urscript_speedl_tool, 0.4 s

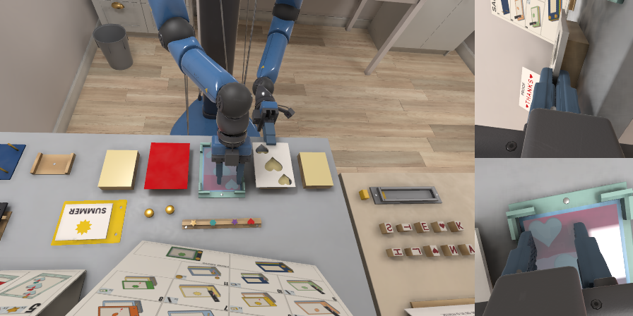R 35 576 253, 2 91 -41, -100 0 -4, 42. L 156 569 370, 4 -1 -100, -1 100 -1, 5. Base. Camera 1459, 9 87 48, 99 -10 0

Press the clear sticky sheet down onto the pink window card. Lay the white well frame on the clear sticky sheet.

speedl(in_tool([-0.094, 0.024, -0.065, -0.01, -0.05, 0.00]), a=5) # right
rq_move(141) # right
speedl(in_tool([0.000, 0.000, 0.000, 0.00, 0.00, 0.00]), a=5) # left
rq_move(255) # left
set_base([0.000, 0.000, 0.000])
